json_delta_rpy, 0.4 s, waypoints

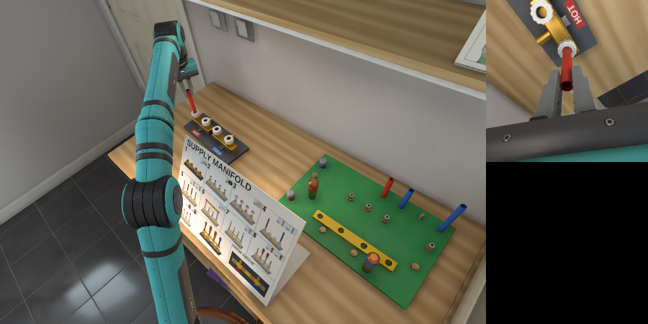R 610 681 178, 0 0 -100, -95 32 0, 14. Base. Camera 269 -177 833, 32 54 -78, 76 -64 -13

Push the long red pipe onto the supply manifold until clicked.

{"arm": {"position": {"x": 0.4, "y": -1.1, "z": 2.5}, "rotation": {"roll": -0.1, "pitch": 0.1, "yaw": 0.0}, "grip": 0.25}}
